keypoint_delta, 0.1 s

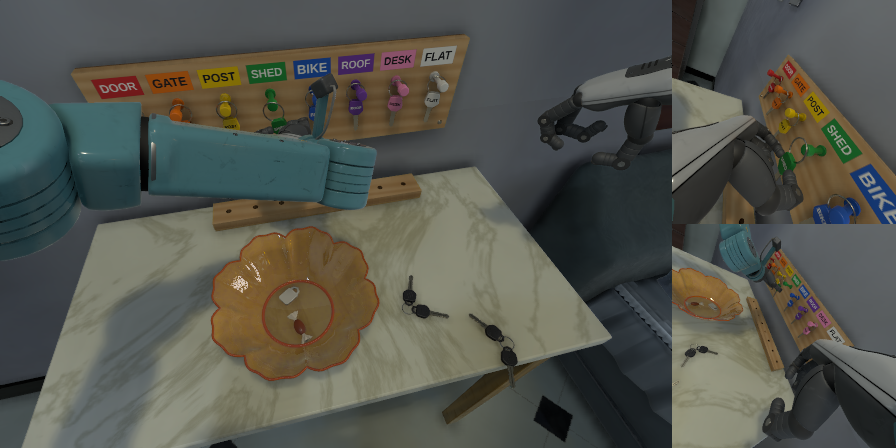R 317 266 349, 0 100 0, -76 0 65, 20, tips 17 22 106, 17 72 108, 6 43 74. L -89 295 467, 4 24 97, 96 -27 2, 12, tips 17 -27 107, 18 -64 108, 6 -44 67. Base. Head -13 49. Camera 504, 0 75 66, 100 0 0

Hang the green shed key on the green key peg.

R500500500t500500500i500500500m500500500 L499500502496501501505499501t500499499i500504498m500499500
